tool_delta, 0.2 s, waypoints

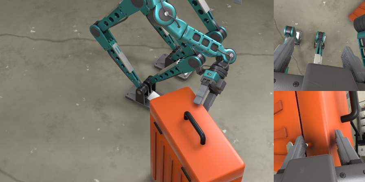R 206 1237 1092, -48 46 -75, -48 -85 -22, 59. L 372 962 1398, 0 100 0, -57 0 -82, 94. Camera 1725, -2 73 69, 100 3 0

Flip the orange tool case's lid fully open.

R502515497509500505497 L500500500
